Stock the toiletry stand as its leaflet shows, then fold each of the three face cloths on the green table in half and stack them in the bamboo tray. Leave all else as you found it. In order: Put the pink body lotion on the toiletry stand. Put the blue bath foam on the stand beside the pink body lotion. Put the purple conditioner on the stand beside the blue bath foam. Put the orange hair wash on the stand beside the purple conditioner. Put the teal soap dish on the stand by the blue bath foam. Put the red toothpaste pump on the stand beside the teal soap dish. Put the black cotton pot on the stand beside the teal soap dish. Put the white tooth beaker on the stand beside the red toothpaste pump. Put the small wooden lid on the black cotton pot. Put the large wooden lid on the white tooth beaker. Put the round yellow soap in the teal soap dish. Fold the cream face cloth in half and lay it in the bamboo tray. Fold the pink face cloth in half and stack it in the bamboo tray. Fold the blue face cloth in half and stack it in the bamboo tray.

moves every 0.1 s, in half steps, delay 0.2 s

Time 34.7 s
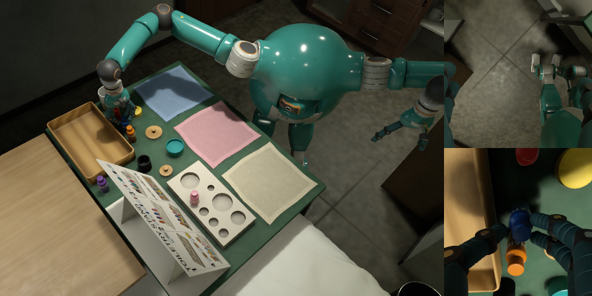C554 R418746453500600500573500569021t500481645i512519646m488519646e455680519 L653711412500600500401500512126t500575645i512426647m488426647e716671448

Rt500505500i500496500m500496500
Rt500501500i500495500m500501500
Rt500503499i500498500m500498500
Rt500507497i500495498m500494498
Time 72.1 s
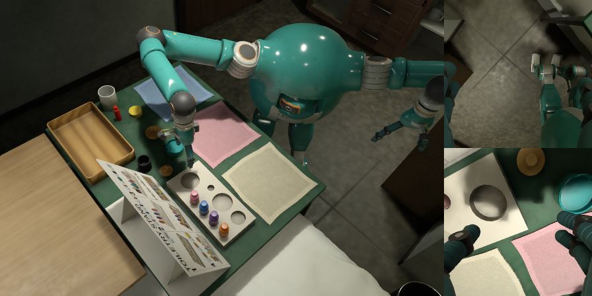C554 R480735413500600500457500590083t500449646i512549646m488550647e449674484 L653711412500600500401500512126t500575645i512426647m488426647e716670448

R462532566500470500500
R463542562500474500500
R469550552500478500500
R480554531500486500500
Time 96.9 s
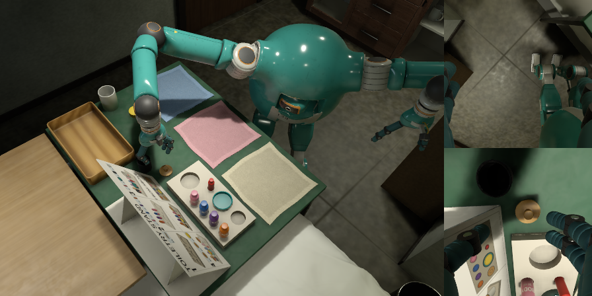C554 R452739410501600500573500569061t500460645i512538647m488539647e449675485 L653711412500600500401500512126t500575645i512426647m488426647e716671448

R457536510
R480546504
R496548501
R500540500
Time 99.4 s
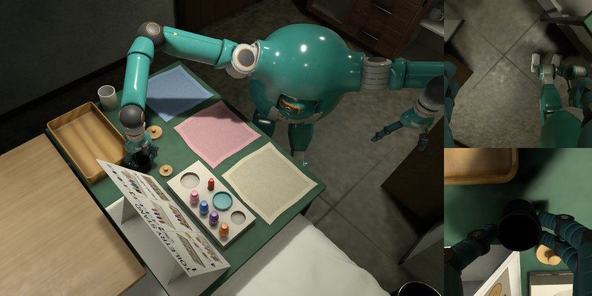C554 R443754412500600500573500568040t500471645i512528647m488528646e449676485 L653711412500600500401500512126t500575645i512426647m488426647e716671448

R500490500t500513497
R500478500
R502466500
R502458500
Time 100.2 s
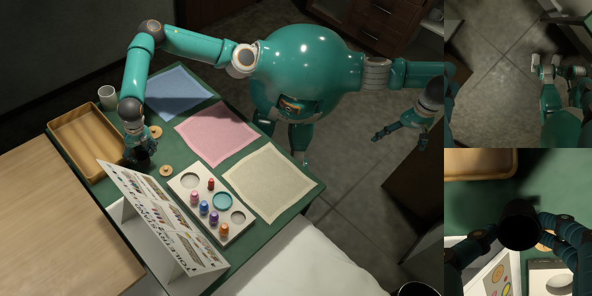C554 R443743412500600500573500568040t500471645i512528647m488528646e450674487 L653711412500600500401500512126t500575645i512426647m488426647e716671448

R574466483502514500500
R584478481502516500500
R588482480500516500500
R588482480500516500500
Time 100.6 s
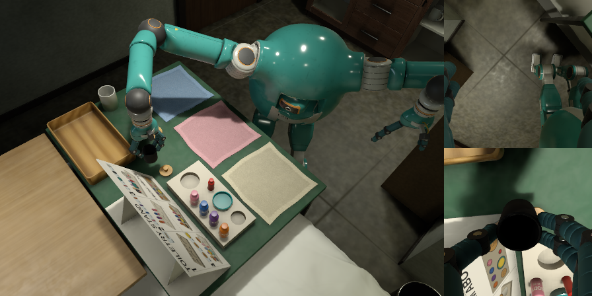C554 R455734409500600500578500562040t500471645i512528647m488528646e450675484 L653711412500600500401500512126t500575645i512426647m488426647e716671448

R588482480500516498500
R587482478500516498500
R586486472500516500500
R582490463500518500500e512514427
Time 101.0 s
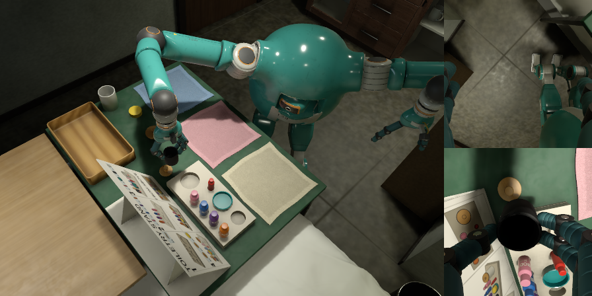C554 R474730405500600500585500552040t500471645i512528647m488528646e449678475 L653711412500600500401500512126t500575645i512426647m488426647e716671447

R577494452502520498500e519514420
R571496441502522498500e525520412
R568502437500522500500
R566500438500520500500
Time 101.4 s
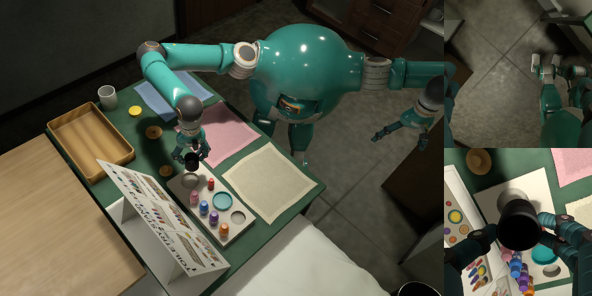C554 R491728396500600500592500540039t500471645i512528647m488528646e453682457 L653711412500600500401500512126t500575645i512426647m488426647e716671448

R566500438500520500500
R568500437498522500500
R568502437498522500500
R568500437500520498500
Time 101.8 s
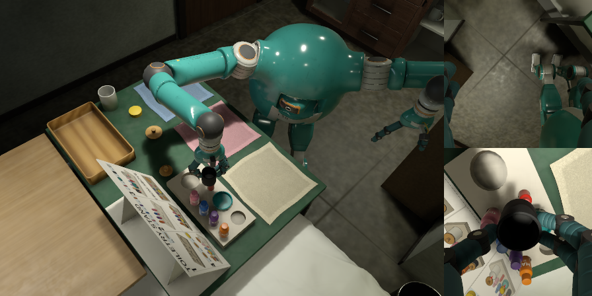C554 R505728383500600501597500525039t500471645i512528647m488528646e462686439 L653711412500600500401500512126t500575645i512426647m488426647e716671448

R568500439500520498500
R564504440498520500500
R554518451498516500500
R539536462498512500500
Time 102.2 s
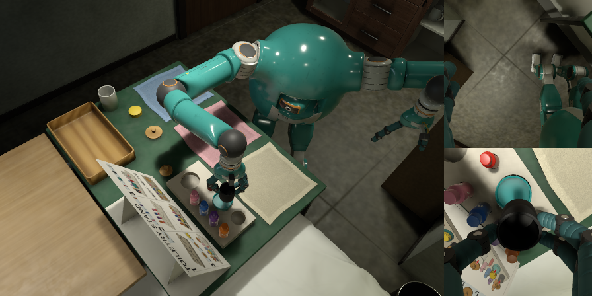C554 R520728370500600501600500510039t500471645i512528647m488528646e476687425 L653711412500600500401500512126t500575645i512426647m488426647e716671448

R520552481500508500500
R507556494
R500548500
R498540500
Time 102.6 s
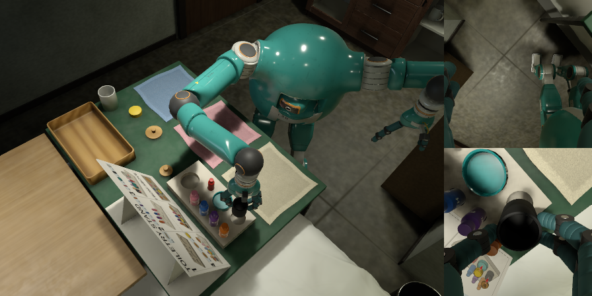C554 R527736363500600501600500502039t500471645i512528647m488528646e481692420 L653711412500600500401500512126t500575645i512426647m488426647e716671448

R498528500
R500520500
hold
R500504500
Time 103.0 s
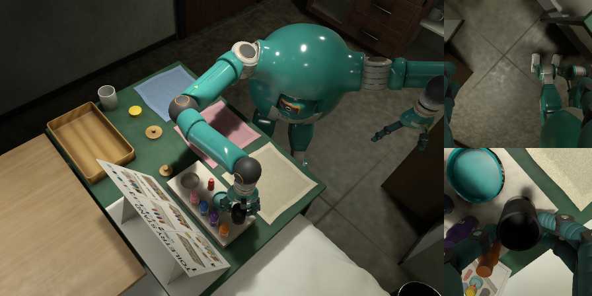C554 R527744363500600500600500502039t500471645i512528647m488528646e480695421 L653711412500600500401500512126t500575645i512426647m488426647e716671448

hold
hold
R500500502498500500500
R500502502
R500502502498500500500
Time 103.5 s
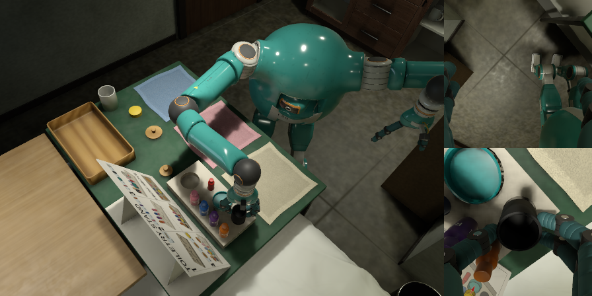C554 R527745363500600500600500502039t500471645i512528647m488528646e480695421 L653711412500600500401500512126t500575645i512426647m488426647e716671448

R502502500
R502502500
R500504500
R500506500
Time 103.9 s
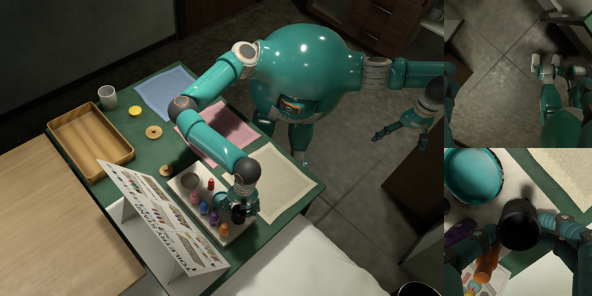C554 R527746363500600499600500502039t500471645i512528647m488528646e479696421 L653711412500600500401500512126t500575645i512426647m488426647e716671448

R500506500
R500508500
R500508500
R500508500
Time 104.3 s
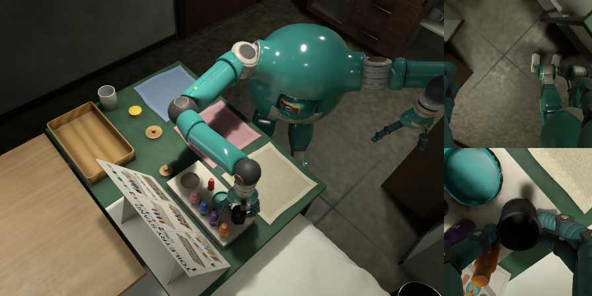C554 R527747363500600499600500502039t500471645i512528647m488528646e479696421 L653711412500600500401500512126t500575645i512426647m488426647e716671448

R500508500
R500510500
R500510500
R500510502
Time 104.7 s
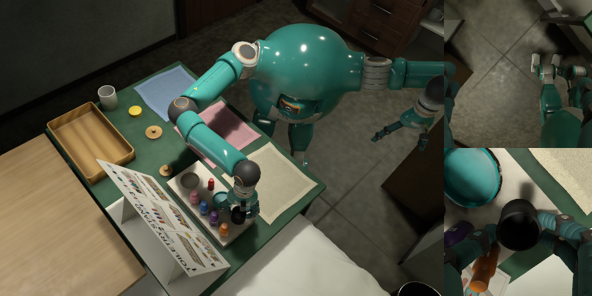C554 R527749363500600499600500502039t500471645i512528647m488528646e479697421 L653711412500600500401500512126t500575645i512426647m488426647e716671448

R500508500e502496498
R500506500
R500502500
hold
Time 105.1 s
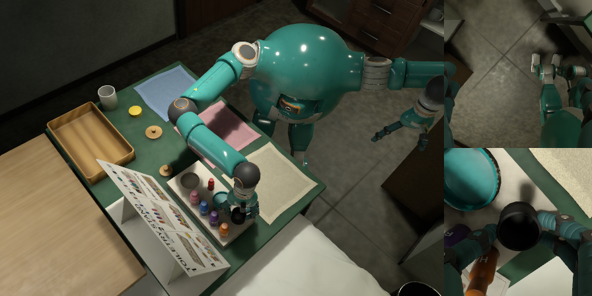C554 R527751363500600499600500502039t500471645i512528647m488528646e479697421 L653711412500600500401500512126t500575645i512426647m488426647e716671448

R500502500
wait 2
Rt500507498i500495499m500495499
Rt500501500i500499500m500499500
Rt500498500i500502500m500502500
Rt500497500i500503500m500503500
Rt500496500i500504500m500504500
Rt500493500i500507500m500507500
Rm500505500
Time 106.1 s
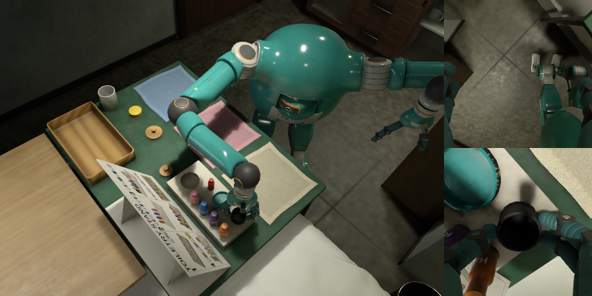C554 R527751363500600499600500502045t500469645i512530647m488531647e479697421 L653711412500600500401500512126t500575645i512426647m488426647e716671448

Ri500504500
hold
hold
hold
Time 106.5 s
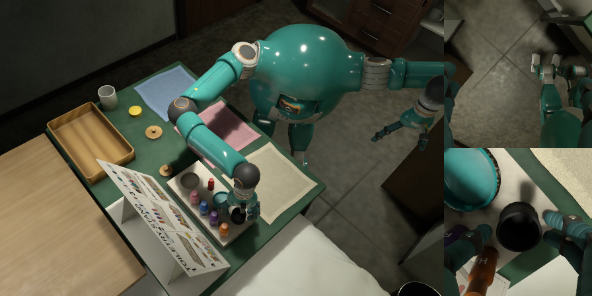C554 R527751363500600499600500502057t500462645i512536647m488536647e479697421 L653711412500600500401500512126t500575645i512426647m488426647e716671448

hold
R500486500t500492500i500508500m500509500
R500468502t500487500i500513500m500513500
R505452505t500489500
R509446512
R500448529502496500500
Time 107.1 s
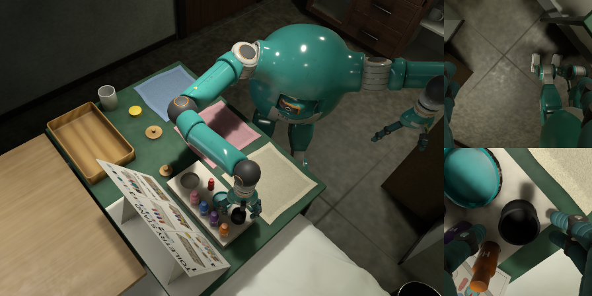C554 R528745364500600499600500502077t500452645i512546647m488547647e479695421 L653711412500600500401500512126t500575645i512426647m488426647e716671448

R484452545502490500500
R458468557502486500500
R437484564502482500500
R427492568502482500500
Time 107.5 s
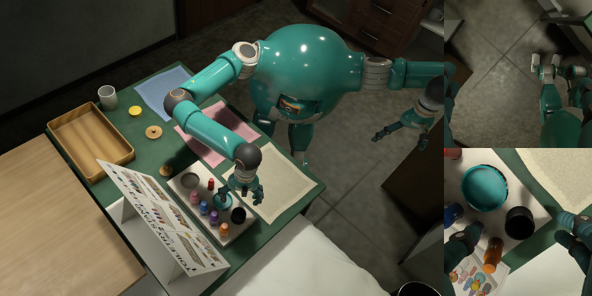C554 R524736372500600499600500508081t500450645i512549647m488549647e473690427 L653711412500600500401500512126t500575645i512426647m488426647e716671448

R427492568500482500500
R429490567500480500500
R429492565502480502500
R429492565502482502500
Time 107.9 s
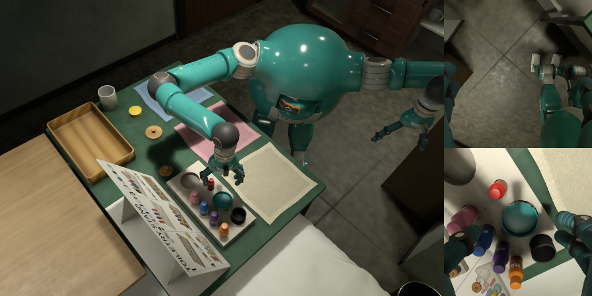C554 R509734387500600499598500522081t500450645i512549647m488549647e459687443 L653711412500600500401500512126t500575645i512426647m488426647e716671448

R427494566502484500500
R425498566500488500500
R427500566500490500500
R427500566500492500500
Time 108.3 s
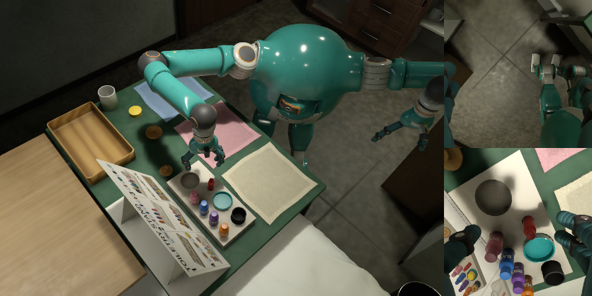C554 R493733401500600500594500534081t500450645i512549647m488549647e451682463 L653711412500600500401500512126t500575645i512426647m488426647e716671448

R424500564502492500500
R426502564502490500500
R427502566500490500500
R427500566500492502500e517466591
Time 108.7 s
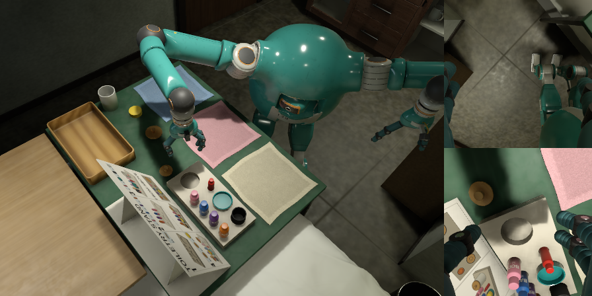C554 R477733415501600500592499540081t500450645i512549647m488549647e450673485 L653711412500600500401500512126t500575645i512426647m488426647e716671448

R424500564500492502500
R426500564500490500500
R425502566502490500500
R425500566500492500500
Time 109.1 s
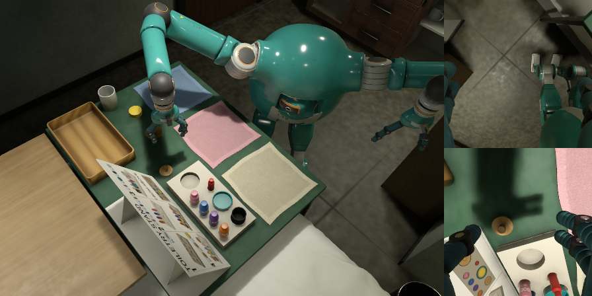C554 R461733429500600500589500546081t500450645i512549647m488549647e455666504 L653711412500600500401500512126t500575645i512426647m488426647e716671448

R427500566500492500500e523492556
R426502564500490502500
R426502564500490502500
R427500566500492502500
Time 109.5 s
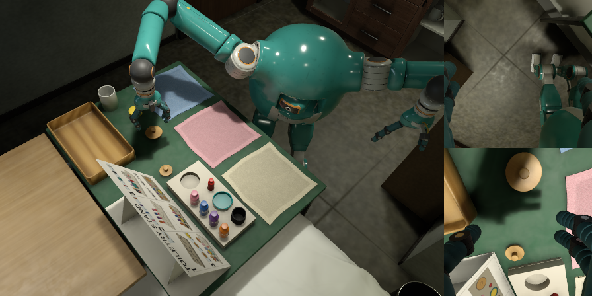C554 R445733443501600500585500552081t500450645i512549647m488549647e460664516 L653710412500600500401500512126t500575645i512426647m488426647e716671448

R427500566500492500500
R424502564500490500500e510506524
R424502564500490502500e507510521
R427502566502490502500e506508515
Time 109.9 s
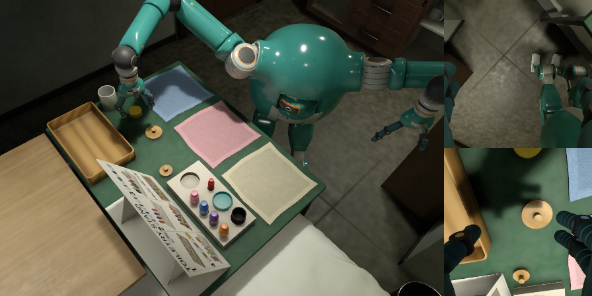C554 R429734457501600499582500557081t500450645i512549647m488549647e464663523 L653711412500600500401500512126t500575645i512426647m488426647e716671448

R429500565502492500500e502508510
R426500564500492500500e497510507
R426502564500490502500e495512503
R428502564500490502500
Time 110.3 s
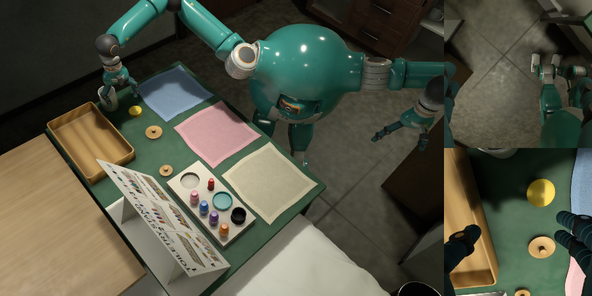C554 R413734471501600500578500563081t500450645i512549647m488549647e464665526 L653710412500600500401500512126t500575645i512426647m488426647e716671448

R432504561500492502500
R444516550500494502500
R459532536500494502500
R478542519
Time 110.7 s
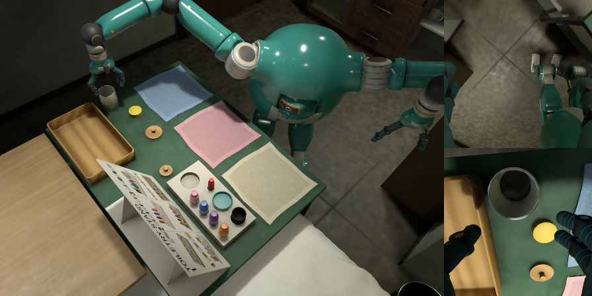C554 R399736484500600500574500567081t500450645i512549647m488549647e462668524 L653711412500600500401500512126t500575645i512426647m488426647e716671448

R493544506
R500534498
R500524500
R500512500
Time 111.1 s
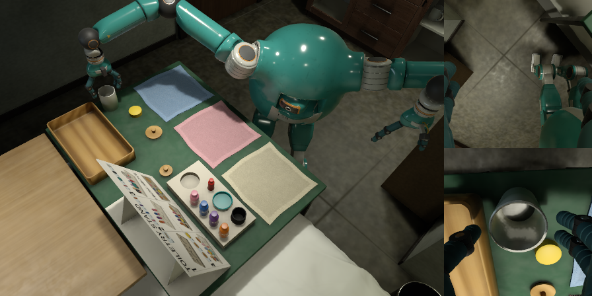C554 R396744486500600500573500569081t500450645i512549647m488549647e460671523 L653711412500600500401500512126t500575645i512426647m488426647e716671448

hold
hold
hold
Rt500507500i500495500m500495500
hold
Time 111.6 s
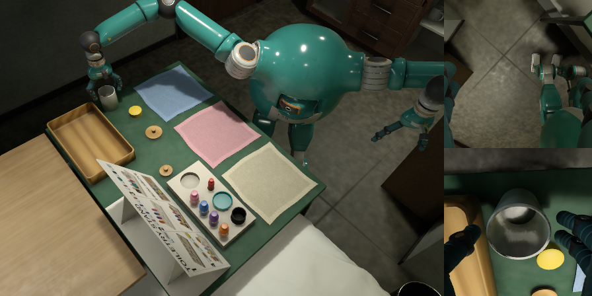C554 R396746486500600500573500569081t500450645i512549647m488549647e460671523 L653711412500600500401500512126t500575645i512426647m488426647e716671448

Ri500495500m500495500
Rt500502500i500495500m500495500
Rt500504500i500495500m500495500
Rt500504500i500495500m500495500
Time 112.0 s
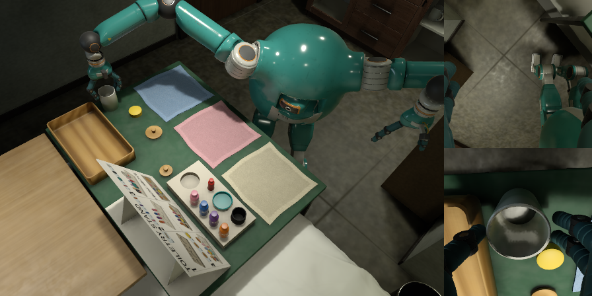C554 R396746486500600500573500569070t500457645i512544647m488543647e460671523 L653711412500600500401500512126t500575645i512426647m488426647e716671448

Rt500505500i500495500m500495500
Rt500505500i500495500m500495500
Rt500500501i500495500m500495500
Rt500503500i500498500m500498500
Rt500510498i500493499m500494499
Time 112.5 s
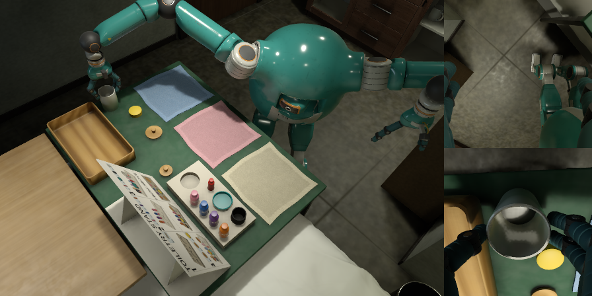C554 R396745486500600500573500569060t500460646i512538647m488538647e460671523 L653711412500600500401500512126t500575645i512426647m488426647e716671448

Rt500518496i500489498m500489498
Rt500518496i500487498m500488498
Rt500518497i500486498m500486498
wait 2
R500490500e501504504
R500480500
R500470500
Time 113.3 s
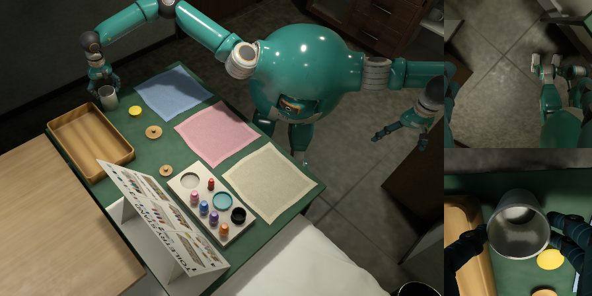C554 R396745486500600500573500569058t500462645i512537647m488537647e460671523 L653711412500600500401500512126t500575645i512426647m488426647e716671448

R500462500
R502454500
R505450497
R518456481
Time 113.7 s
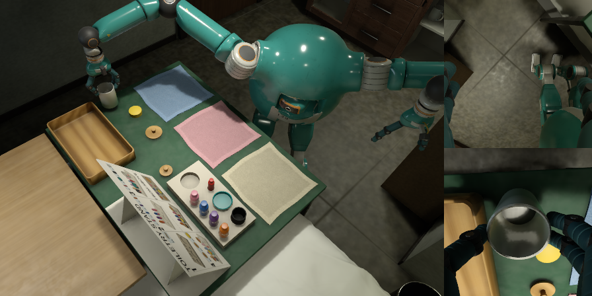C554 R396739486500600500573500569058t500462645i512537647m488537647e461669524 L653711412500600500401500512126t500575645i512426647m488426647e716671448

R533468466e508492506
R547484452
R555494444
R558500442
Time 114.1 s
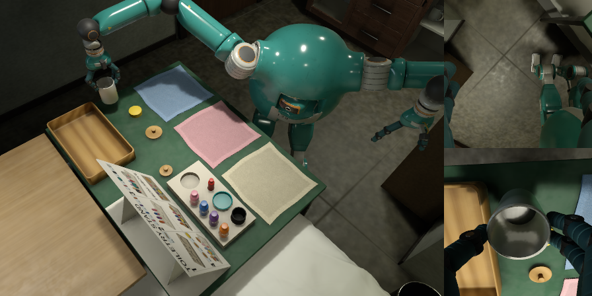C554 R401731481499600500573500568058t500463645i512537647m488537647e463667525 L653711412500600500401500512126t500575645i512426647m488426647e716671447

R558500442
R558498442e499496494
R558498442500500498500e494500491
R560500439e493498487
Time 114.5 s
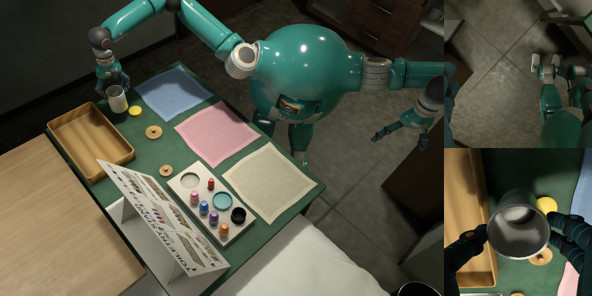C554 R414731469499600500573500568058t500463645i512537647m488537647e464664524 L653711412500600500401500512126t500575645i512426647m488426647e716671447

R560500439e492498483
R560500439
R558498442
R558498442
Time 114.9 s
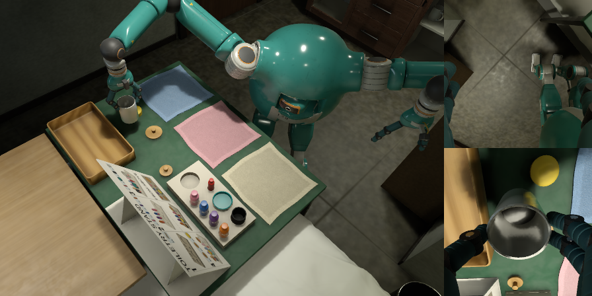C554 R427731456500600500573500568058t500463645i512537647m488537647e462664521 L653711412500600500401500512126t500575645i512426647m488426647e716671447

R558500442
R558500442e480508466
R558498442e479512462
R558498440e478514456
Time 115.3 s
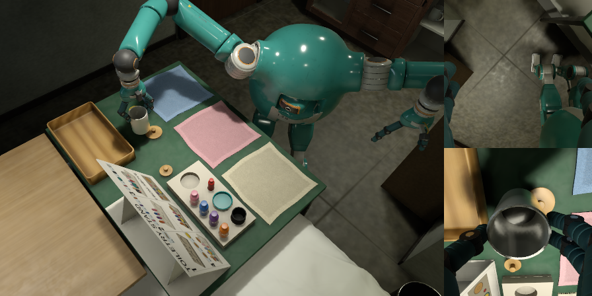C554 R439731443500600500573500568058t500463645i512537647m488537647e459664514 L653710412500600500401500512126t500575645i512426647m488426647e716671448

R560500441
R560498439
R558500442
R558500442
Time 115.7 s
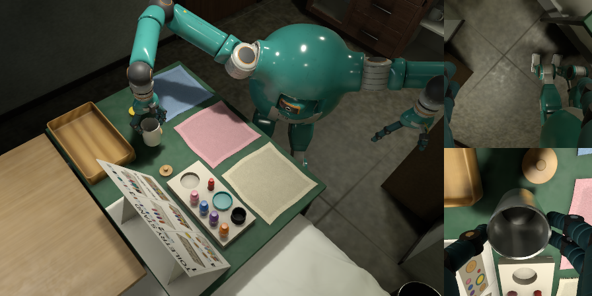C554 R452730430500600500573500568058t500463645i512537647m488537647e454667504 L653710412500600500401500512126t500575645i512426647m488426647e716671448

R558500442
R558500442
R558498440
R558498442
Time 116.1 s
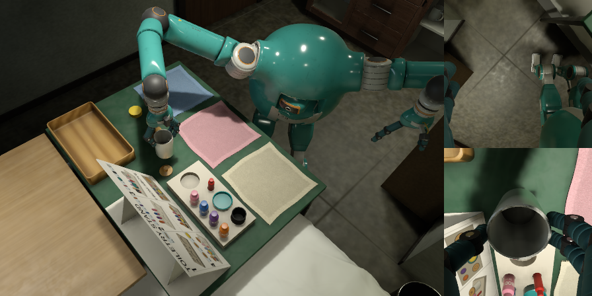C554 R465730418500600500573500568058t500463645i512537647m488537647e451672490 L653711412500600500401500512126t500575645i512426647m488426647e716671448

R557500444
R552500449
R547500454
R538504461
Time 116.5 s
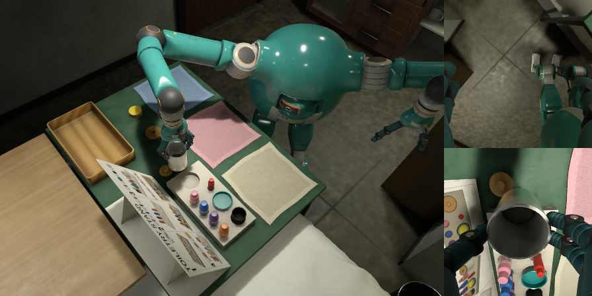C554 R477730405500600500573500568058t500463645i512537647m488537647e449678474 L653711412500600500401500512126t500575645i512426647m488426647e716671448

R532510468
R520518479
R510524490
R503522497e502498498
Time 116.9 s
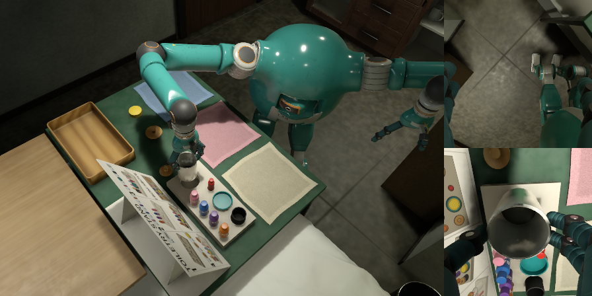C554 R485732398500600500573500569058t500463645i512537647m488537647e451683464 L653711412500600500401500512126t500575645i512426647m488426647e716671448

R500516500
hold
R500502502
hold
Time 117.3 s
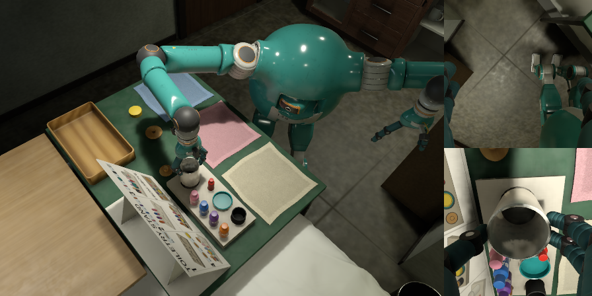C554 R485736397500600500573500568058t500463645i512537647m488537647e451683464 L653711412500600500401500512126t500575645i512426647m488426647e716671448

hold
R500502498
R500504498
R500504498
R502504498
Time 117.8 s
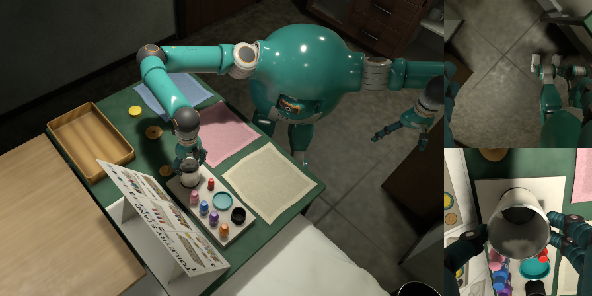C554 R485737397500600500573500569058t500463645i512537647m488537647e451683464 L653711412500600500401500512126t500575645i512426647m488426647e716671448

R502504500
R500504500
R498504500
R498506500
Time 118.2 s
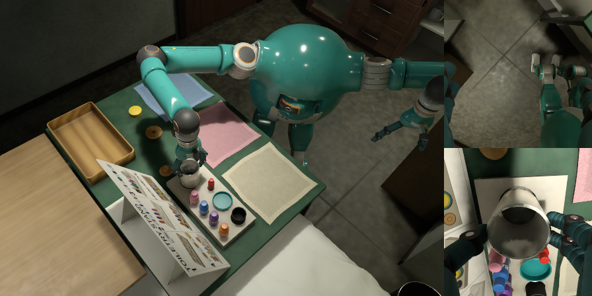C554 R486738397500600500573500569058t500463645i512537647m488537647e451683464 L653711412500600500401500512126t500575645i512426647m488426647e716671448

R500506500
R500508500
R500508500
R500508500
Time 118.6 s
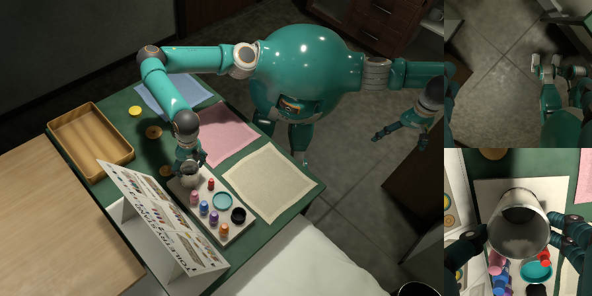C554 R485739396500600500573500569058t500463645i512537647m488537647e451683464 L653711412500600500401500512126t500575645i512426647m488426647e716671448

R500508500
R500508500
R500508500
R500508502
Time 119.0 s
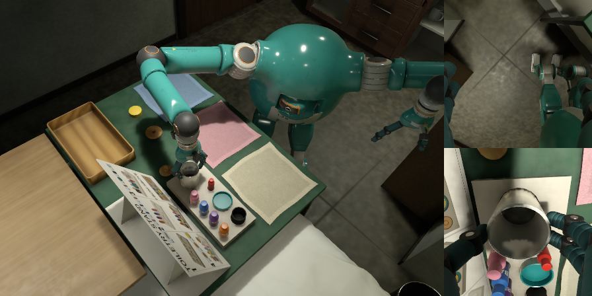C554 R485741396500600500573500569058t500463645i512537647m488537647e451684464 L653711412500600500401500512126t500575645i512426647m488426647e716671448

R500506502
R500504500
hold
hold
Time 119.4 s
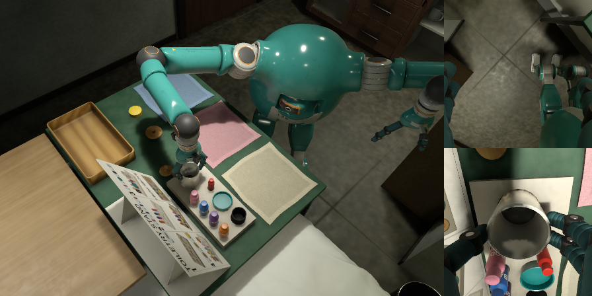C554 R485743397500600500573500569058t500463645i512537647m488537647e451684464 L653711412500600500401500512126t500575645i512426647m488426647e716671448

Rt500513498i500489499m500489499
Rt500504500i500496500m500496500
Rt500499500i500501500m500501500
Rt500498500i500502500m500502500
Rt500497500i500503500m500503500
Rt500496500i500504500m500504500
Rt500493500i500507500m500507500
Ri500505500
Rm500504500
